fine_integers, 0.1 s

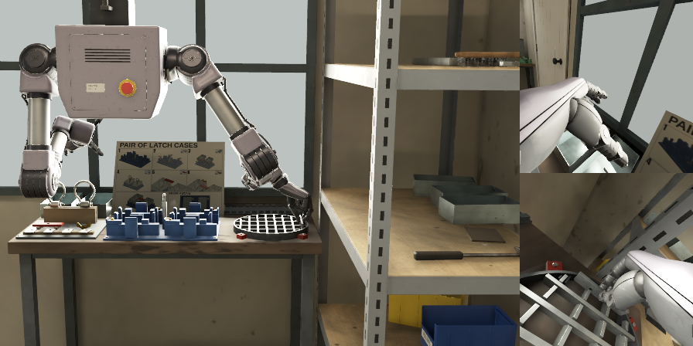R 270 -570 42, -5 -10 -99, 5 -99 9, 0, tips 15 41 124, 21 55 126, 5 55 125, -12 43 55, -28 40 51. L 450 199 256, 75 -25 -61, -46 -86 -22, 96, tips 15 12 123, 26 -105 124, 5 -106 125, -16 -106 122, -40 -102 103. Base. Camera -1845 -381 589, 98 -2 -18, -2 -100 1
26960,-56956,4235,30434,776,-759,0,1462,4098,12373,2114,5537,12602,500,5485,12513,-1182,4330,5544,-2780,4043,5095,45009,19925,25603,26824,-8271,13764,9600,1503,1197,12309,2592,-10543,12444,500,-10619,12530,-1612,-10640,12166,-3973,-10204,10317,0,0,0

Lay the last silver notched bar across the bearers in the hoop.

26958,-56939,3516,30435,775,-747,0,2239,8115,9958,1913,2929,11292,500,3444,11256,-1166,4287,5582,-2761,4054,5097,45015,19934,25607,26825,-8273,13765,9600,1500,1195,12310,2592,-10540,12445,500,-10616,12531,-1612,-10641,12165,-3972,-10202,10318,-1,-1,0
